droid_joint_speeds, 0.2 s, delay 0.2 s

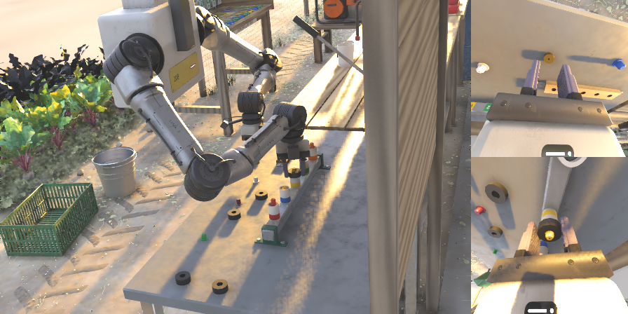R joints 39 22 -61 107 46 -105 137, 427 -68 103, 0 0 -100, 94 33 0, 38. L joints 32 51 -86 137 35 -89 84, 220 183 55, 0 0 -100, 4 100 0, 33. Torso joints 423. Camera 855 -1532 837, -35 85 -40, 94 33 -12

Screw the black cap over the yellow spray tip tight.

[-0.01, -0.01, 0.02, 0.00, -0.01, -0.02, 0.09, 0.46, 0.00, 0.00, 0.00, 0.00, 0.00, 0.00, 0.00, 0.65, 0.000]
